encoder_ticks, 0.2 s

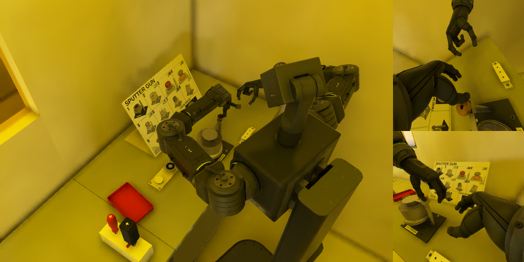R joints 54 79 -78 89 153 -45 -40, 469 -332 181, -17 67 -72, 93 35 10, 42, tips 13 12 104, 20 67 105, 5 67 105, -8 34 56, -18 33 50. L joints 78 -4 -93 79 60 -52 32, 476 -213 183, 0 0 -100, -53 85 0, 41, tips 17 -17 104, 20 -71 105, 6 -71 105, -9 -34 55, -18 -33 50. Torso joints 845. Base. Camera -237 588 1249, 50 -44 -75, -66 -75 0
2667,2949,1160,3056,3784,1534,1590,42,13,12,104,20,67,105,5,67,105,-8,34,56,-18,33,50,2937,2008,987,2941,2730,1451,2413,41,17,-17,104,20,-71,105,6,-71,105,-9,-34,55,-18,-33,50,845,0,0,2048

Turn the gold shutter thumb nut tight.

2668,2947,1160,3054,3782,1533,1591,42,13,12,104,20,67,105,5,66,106,-8,34,56,-18,33,51,2936,2039,985,2986,2719,1446,2430,50,17,-7,105,20,-71,105,6,-71,105,-9,-34,56,-18,-33,49,845,0,0,2048
